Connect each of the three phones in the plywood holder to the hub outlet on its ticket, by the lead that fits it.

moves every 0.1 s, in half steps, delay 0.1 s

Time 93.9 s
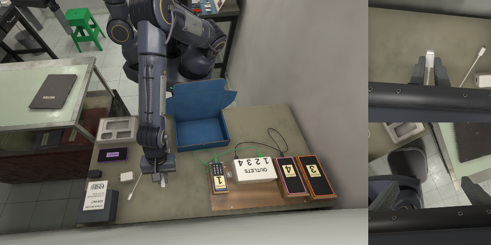C560 R385578388500600500403500525110e432522451 L475659280504593462401500490015e477553359

L600498550500476500500
L600498550500480500500
L600500550503484499500
L602498550503490499500
L604498551500498500500
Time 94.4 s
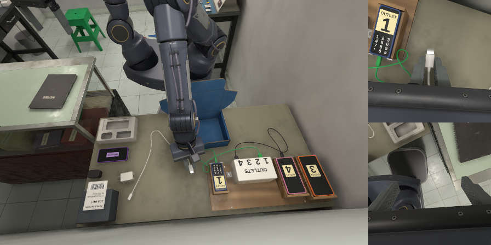C560 R385578388500600500403500525110e432522451 L501659293511593464404500472015e487544362

L601496552500504500500
L602498550500506500500
L603498547500508500500
L607498541500510500500
L606500537501512498500
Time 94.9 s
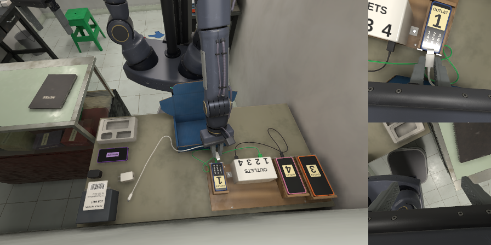C560 R386578388500600500403500525110e432522451 L525659304509593464403500475015e511536362

L605502533501512498500
L604510528500512500500
L587532516500514500500
L570554505500514500500
L543562497500512500500
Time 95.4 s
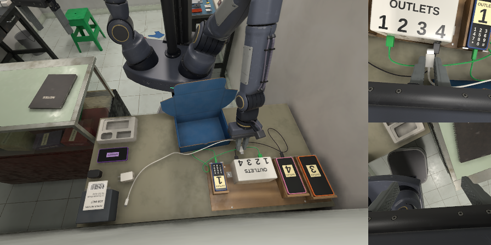C560 R386578388500600500403500525110e432522451 L552664311505593463401500488015e542536365

L519554493500508500500
L504534495
hold
L501500503500500500500
hold
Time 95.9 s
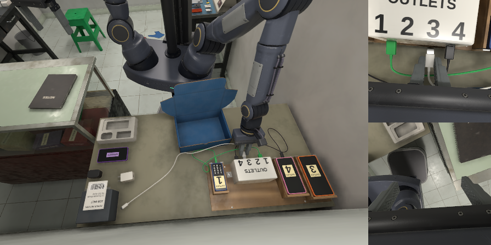C560 R386578388500600500403500525110e432522451 L556673309503593463400500493015e552545359

hold
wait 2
L497498501
hold
L497498503
hold
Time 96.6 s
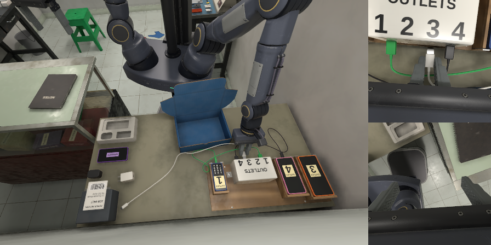C560 R386578388500600500403500525110e432522451 L556673309503593463400500493015e552545359

hold
hold
L501498498
L501498496
L500498492
L501498490
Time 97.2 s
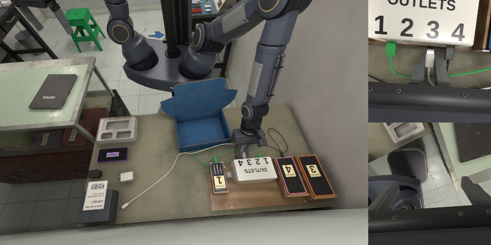C560 R386578388500600500403500525110e432522451 L556673309503593463400500493015e552545359

L501498490
L500498492498500499500
L499498489
L500498487496500499500
L501498484496500501500
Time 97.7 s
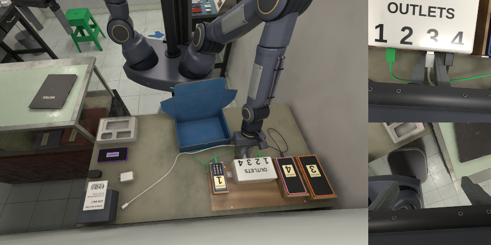C560 R386578388500600500403500525110e432522451 L556673306503593462400500493015e552546358

L502498480494500500500
L501496477
L502496473494500498500
hold
L502498473490500499500
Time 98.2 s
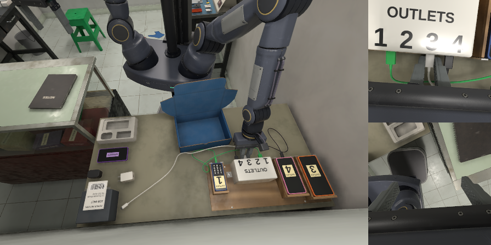C560 R386578389500600500403500525110e432522451 L556673305503593463400500493015e552547357

hold
hold
L501498490496500499500
L499498504500500500500
L500498506500500500500
